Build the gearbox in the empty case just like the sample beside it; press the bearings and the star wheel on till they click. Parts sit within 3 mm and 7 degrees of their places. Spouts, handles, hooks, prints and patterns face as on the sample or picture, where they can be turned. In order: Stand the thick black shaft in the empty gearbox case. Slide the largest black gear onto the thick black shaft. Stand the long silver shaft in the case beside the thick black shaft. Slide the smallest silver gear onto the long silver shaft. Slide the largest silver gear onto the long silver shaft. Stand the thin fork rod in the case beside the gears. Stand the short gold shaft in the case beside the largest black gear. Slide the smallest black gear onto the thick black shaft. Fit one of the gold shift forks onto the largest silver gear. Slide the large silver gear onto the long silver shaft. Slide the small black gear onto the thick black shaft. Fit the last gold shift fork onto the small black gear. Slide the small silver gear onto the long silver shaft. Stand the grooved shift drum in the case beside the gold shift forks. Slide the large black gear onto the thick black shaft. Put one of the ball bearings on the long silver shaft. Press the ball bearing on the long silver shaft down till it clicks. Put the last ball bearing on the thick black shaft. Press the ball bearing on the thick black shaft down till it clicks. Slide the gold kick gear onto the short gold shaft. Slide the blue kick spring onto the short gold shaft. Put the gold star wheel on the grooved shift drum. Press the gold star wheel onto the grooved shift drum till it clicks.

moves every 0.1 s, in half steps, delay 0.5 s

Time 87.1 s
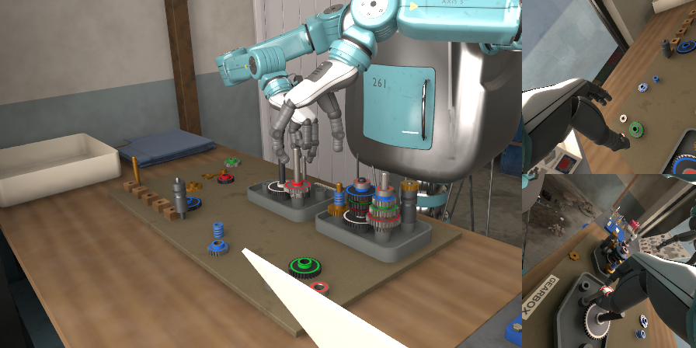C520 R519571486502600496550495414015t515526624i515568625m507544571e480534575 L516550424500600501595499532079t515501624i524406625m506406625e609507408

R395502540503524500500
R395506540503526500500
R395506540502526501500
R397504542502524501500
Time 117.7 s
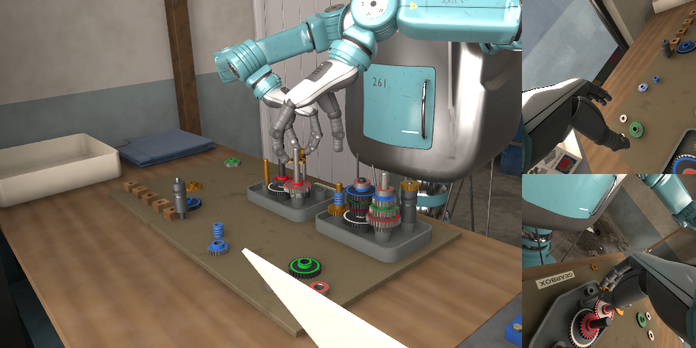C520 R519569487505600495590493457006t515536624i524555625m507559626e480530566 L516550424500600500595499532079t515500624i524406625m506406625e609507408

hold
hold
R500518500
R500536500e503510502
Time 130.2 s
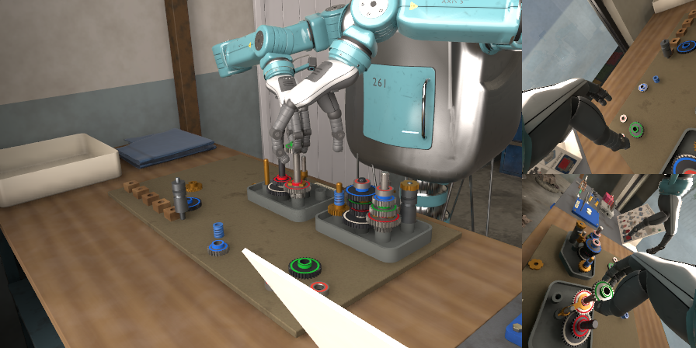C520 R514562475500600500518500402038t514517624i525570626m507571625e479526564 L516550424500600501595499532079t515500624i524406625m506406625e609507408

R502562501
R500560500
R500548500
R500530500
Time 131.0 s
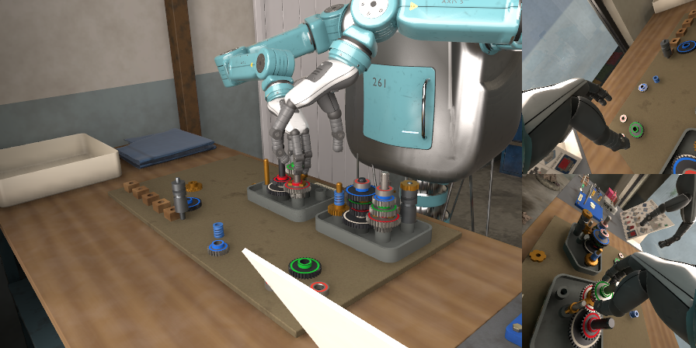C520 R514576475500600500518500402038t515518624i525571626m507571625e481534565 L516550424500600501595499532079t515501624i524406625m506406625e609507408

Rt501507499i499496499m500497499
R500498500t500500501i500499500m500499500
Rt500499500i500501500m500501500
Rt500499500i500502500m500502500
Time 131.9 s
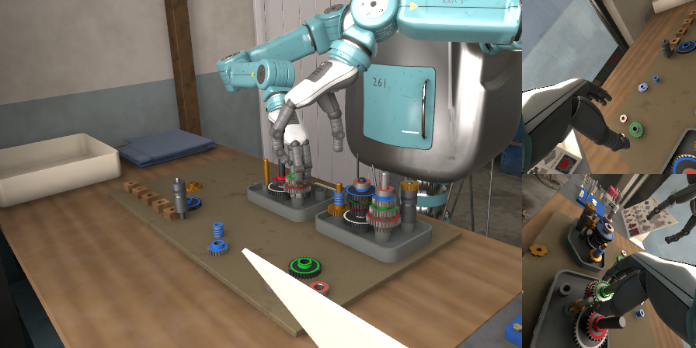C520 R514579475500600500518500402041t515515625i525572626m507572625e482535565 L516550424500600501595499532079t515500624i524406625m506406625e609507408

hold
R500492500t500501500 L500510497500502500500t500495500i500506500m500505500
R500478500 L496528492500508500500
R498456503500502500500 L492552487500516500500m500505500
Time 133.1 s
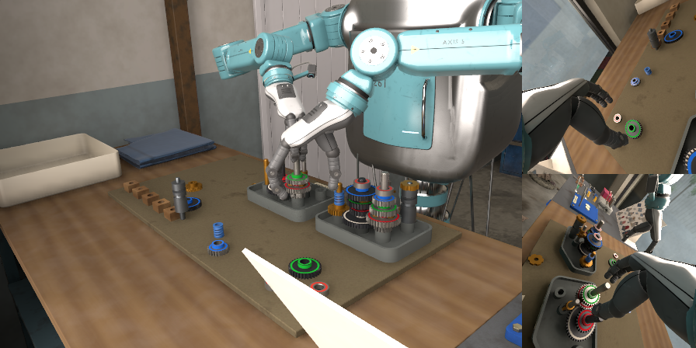C520 R512564478500600499513499401057t515511625i524583626m507583625e479528566 L514566420501600501599499516066t515494625i524414625m506412625e609514408

R445460584500540500500 L498532499500502500500
R446462582502538501500 L500516500
R450464577503536500500
R459470564503530500500
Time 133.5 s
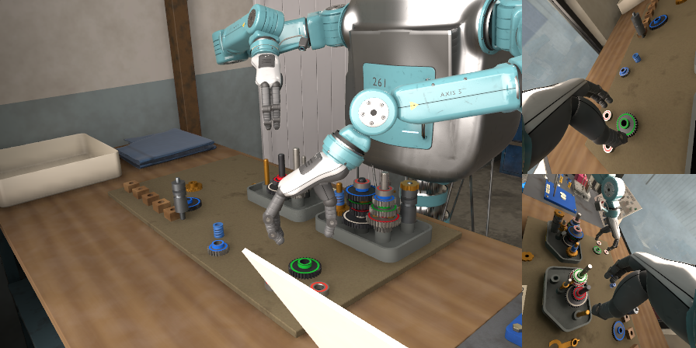C520 R502552493500600500487500401057t515511625i524583626m507583625e478520581 L512585416501600500600499503066t515493625i524413625m506412626e607522409

R468478548500524500500
R481486530500514500500
hold
hold
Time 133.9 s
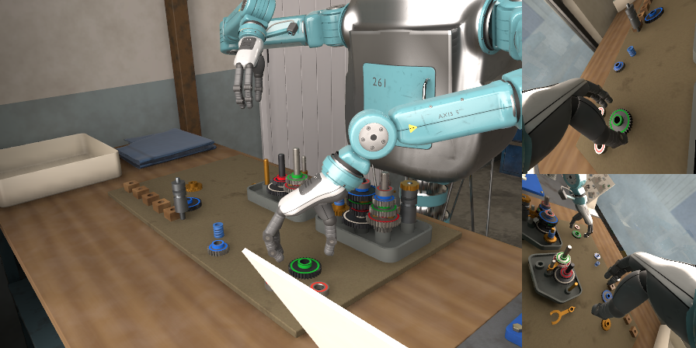C520 R490543513500600500457500409057t515511625i524583626m507583625e482514603 L512591416501600501600499501066t515494625i524412625m506412625e606526411

R498500499
hold
L500500500
hold
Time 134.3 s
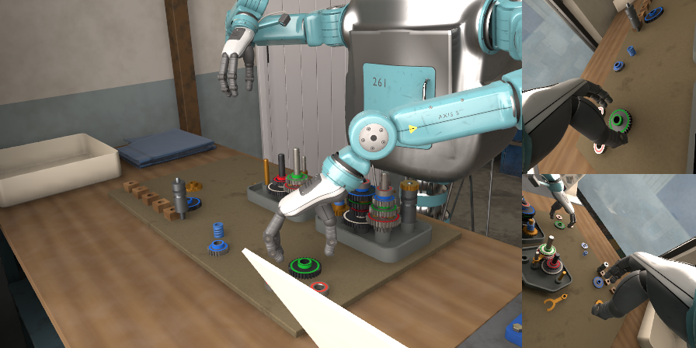C520 R485539520500600500447500415057t515511625i524583626m507583625e485512610 L512591416501600501600499501066t515494625i524412625m506412625e606526411

hold
L500516497499500502500t500495500i500506500m500505500
L500530497
L500532497m500505500
L498522499t500496500i500505500m500505500
Lt500496500i500505500m500505500
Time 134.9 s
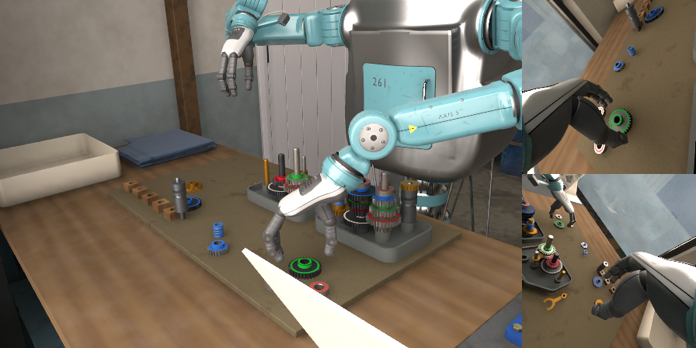C520 R485539520500600500448500415057t515511625i524583626m507583625e485512610 L512591416501600501600499501066t515494625i524412625m506412625e606526411

L500502500t500496500i500505500m500505500
Lt500496500i500505500m500505500
Lt500501500i500504500m500505500
Li500505500m500505500
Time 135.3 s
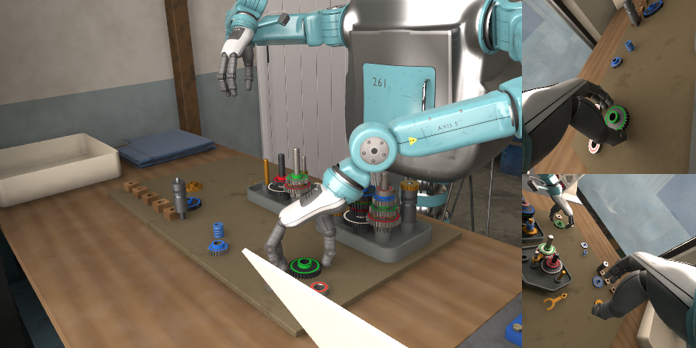C520 R485539520500600500448500415057t515511625i524583626m507583625e485512610 L512596416500600500600500501056t515489625i524419625m506418625e605529411

Li500499500m500505500
Lm500505500
Lm500506500
Lt500494500i500503500m500502499
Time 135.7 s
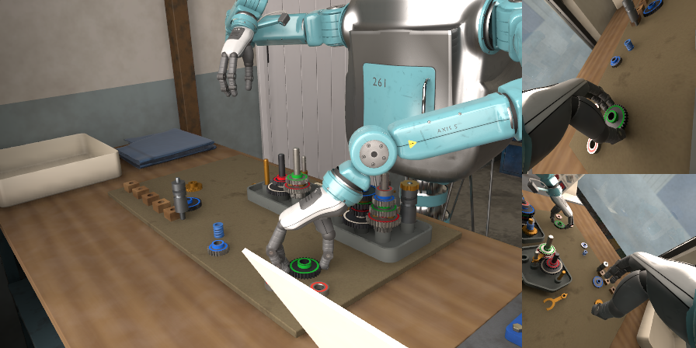C520 R485539520500600500448500415057t515511625i524583626m507583625e485512610 L512597416500600500600500501048t515486625i524424625m506423625e605529411

Lt501489499i500507499m500504498
Lt501484498i499508499m500506498
Lt501486498m500507498
L500500500t500486498i499507499m500508498
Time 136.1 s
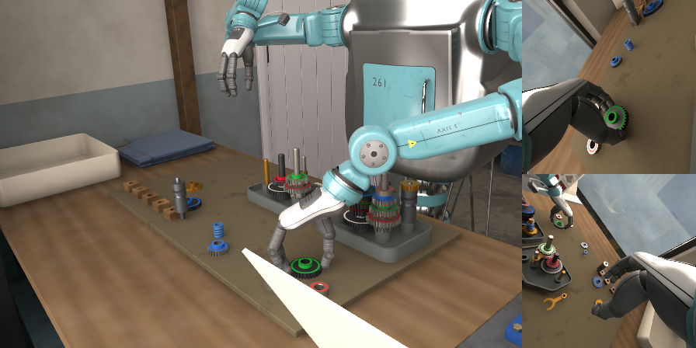C520 R485539520500600500448500415057t515511625i524583626m507583625e485512610 L512596416500600500600500501048t515488625i524424625m506426626e605529411

L500492500
L500478500
L498454506
L497432515499498502500e504464491
L497418532500492500500
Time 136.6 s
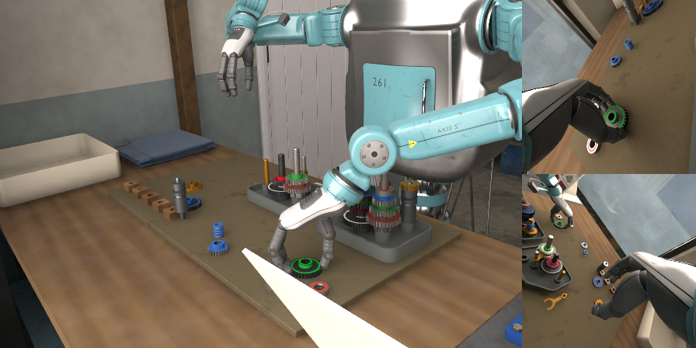C520 R485539520500600500448500415057t515511625i524583626m507583625e485512610 L512597416500600500600500501044t515486624i524426625m506426625e605529411

L495416555500488500500
L493426579500484500500
L493438593500480500500
L491448599500478500500
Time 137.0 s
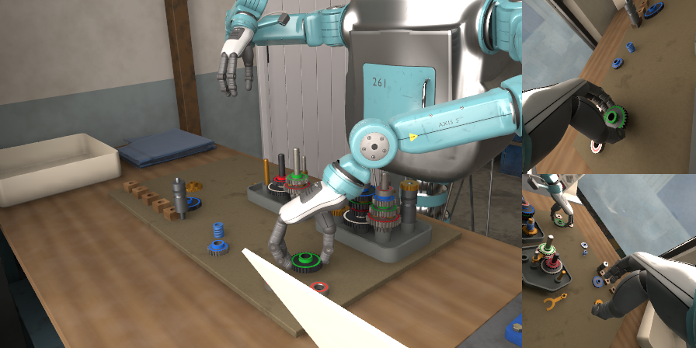C520 R485539520500600500448500415057t515511625i524583626m507583625e485512610 L512592416500600500600500501044t515486624i524427625m507426625e606528411

L490454603500478500500e444480519
L490456603501478498500e435478525
L492456605501476498500e427476534
L492456605500476500500e424478541
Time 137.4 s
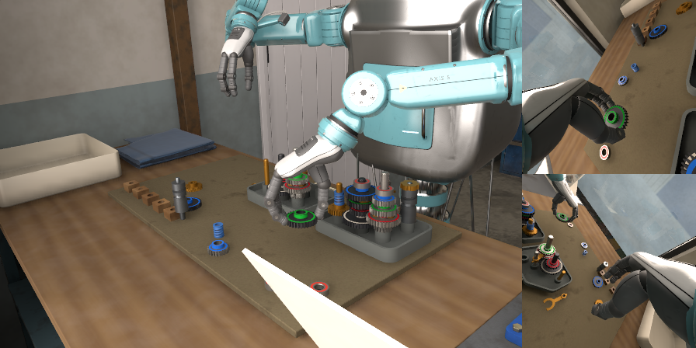C520 R485539520500600500448500415057t515511625i524583626m507583625e485512610 L511576426500600500600501509044t515486624i524427625m507427625e605520410

L490454603502478501500e424476549
L491460606502478501500e419478558
Re500494503 L491472606500476500500e417480571
L491498595500480500500
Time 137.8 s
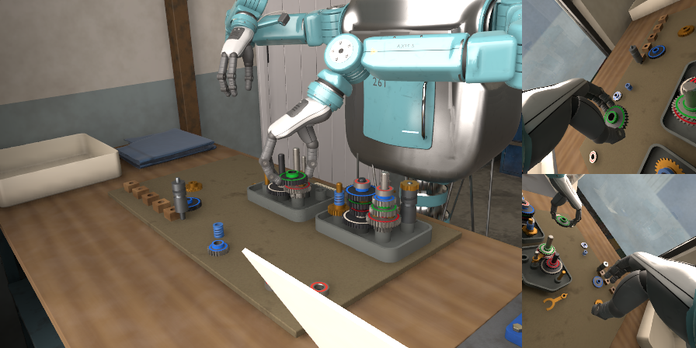C520 R485539520500600500448500415057t515511625i524583626m507583625e484512609 L509565450500600499596500527044t515486624i524427625m507427625e591515415

L494530570500486500500
L498550540501492498500
L498542516
L498526503
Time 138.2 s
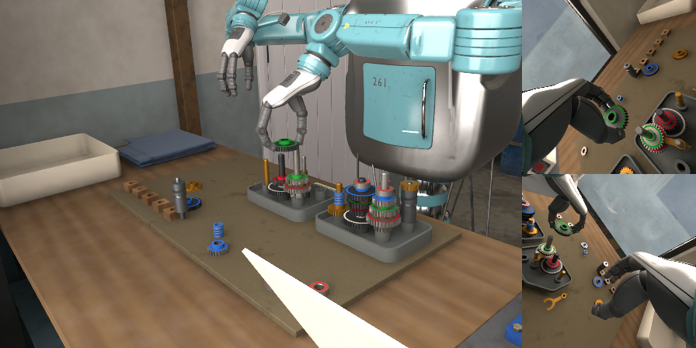C520 R485539520500600500448500415057t515511625i524583626m507583625e484512610 L507557469499600500592501540044t515486624i524427625m507427625e579511423

L500514500
hold
hold
hold
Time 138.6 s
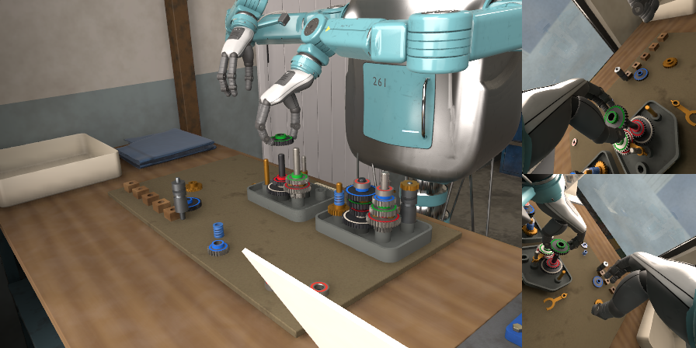C520 R485539520500600500448500415057t515511625i524583626m507583625e485511610 L506563484500600500586500550044t515486624i524427625m507427625e567515435

L500498500500498500500
hold
hold
Lt502486498
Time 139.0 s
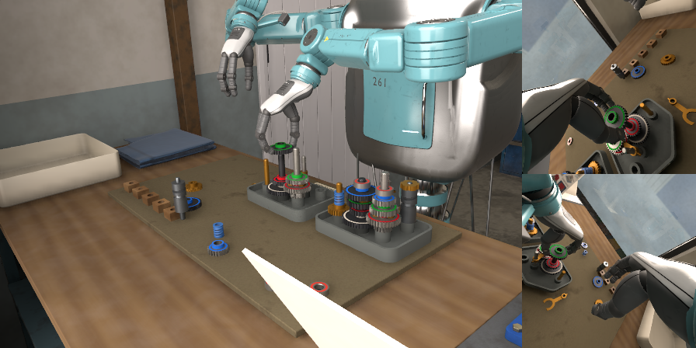C520 R485539520500600500448500415057t515511625i524583626m507583625e485511610 L506565485500600500586500550044t515486624i524427625m507427625e567516435

hold
L500500500
hold
L502504501
L502506501
L502508501
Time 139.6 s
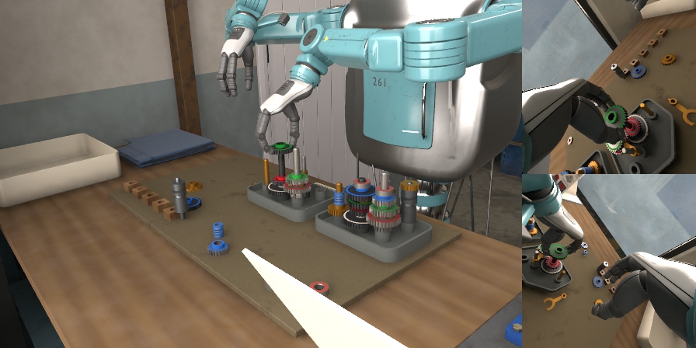C520 R485539520500600500448500415057t515511625i524583626m507583625e485511610 L506565485500600500586500551044t515486624i524427625m507427625e567516435

L500510500
L500512500
L500510500
hold
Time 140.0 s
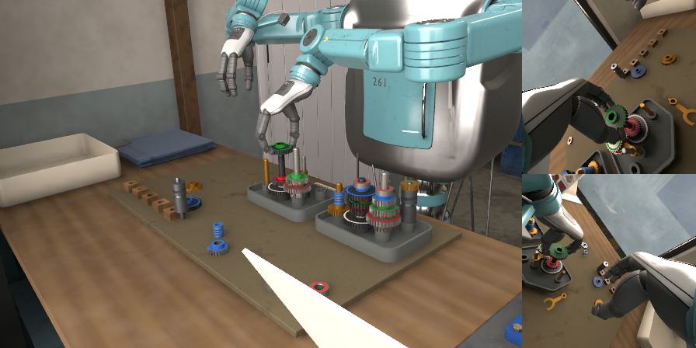C520 R485539520500600500448500415057t515511625i524583626m507583625e485511610 L506566485500600500586500551044t516486624i524427625m507427625e567516435

hold
L500502500
L500516500
L500534500t500486498e500512500
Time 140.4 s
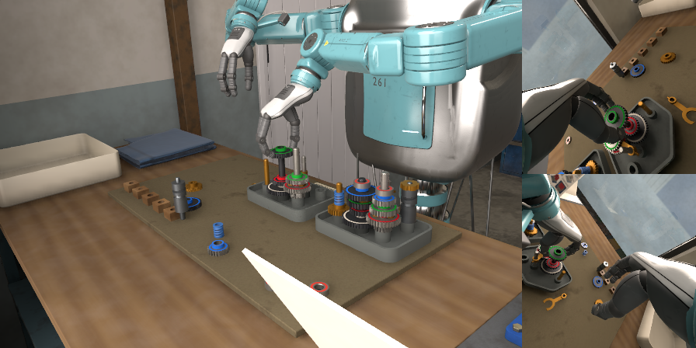C520 R485539520500600500448500415057t515511625i524583626m507583625e485511610 L506568485500600500586500551044t516486624i524427625m507427625e567517435

L500546500e502518501
L500546500e502522501
L502534501
L500520500
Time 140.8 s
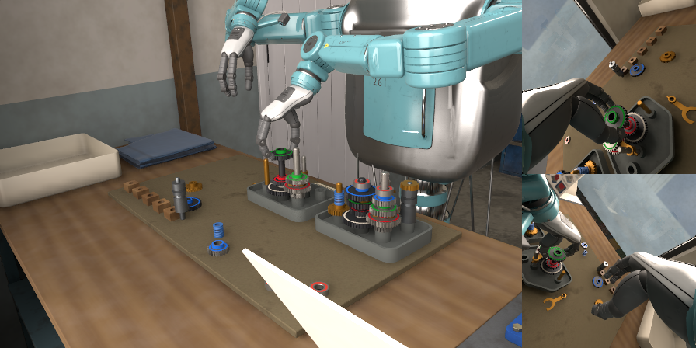C520 R485539520500600500448500415057t515511625i524583626m507583625e485511610 L506569485500600500586500551044t516486624i524427625m507427625e567518435

hold
L500502500
hold
hold
